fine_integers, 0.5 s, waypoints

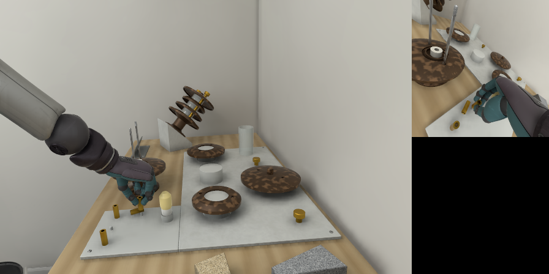R 510 222 874, -5 14 -99, 69 72 7, 3, tips 15 36 124, 24 55 125, 6 53 125, -10 40 60, -21 40 54. Base. Camera 853 -296 1197, -29 91 -28, 95 29 -5
51012,22210,87443,-11187,-28256,-1712,315,1522,3633,12390,2424,5547,12510,582,5349,12544,-959,3992,5967,-2084,3994,5374,0,0,0

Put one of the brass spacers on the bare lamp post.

48682,25542,97792,-10964,-28452,-1654,0,1605,4731,12036,2300,5052,12326,557,4828,12311,-954,4082,5684,-2109,4087,5098,2,2,0
